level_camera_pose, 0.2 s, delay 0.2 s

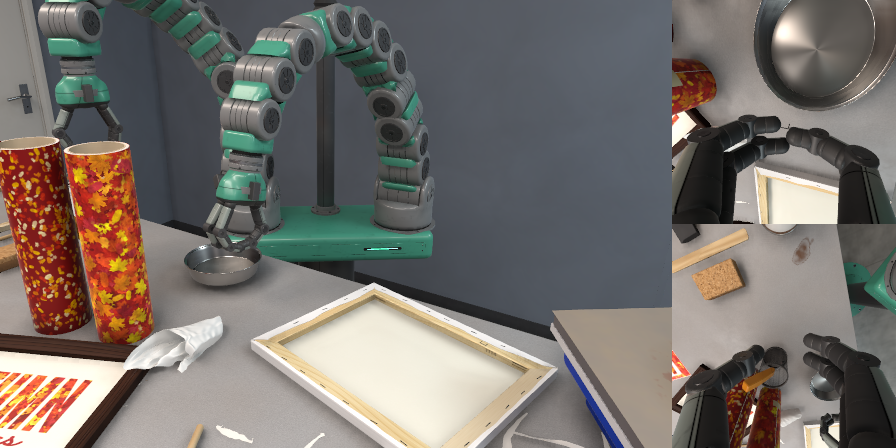R -484 247 1021, 0 100 0, 77 0 64, 43, tips 0 -30 146, 12 29 147, -12 29 147. L -178 390 859, -14 97 -20, 71 24 66, 0, tips 0 11 129, 12 -11 131, -12 -1 129. Camera 477, 0 36 93, 100 -1 0
R379562505500600500577500564043t500500500i500500500m500500500 L455598465486597480571524566000t500500500i500500500m500500500

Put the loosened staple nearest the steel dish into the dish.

Rt500499500 L447603481493599492573511568000t500498498i500503498
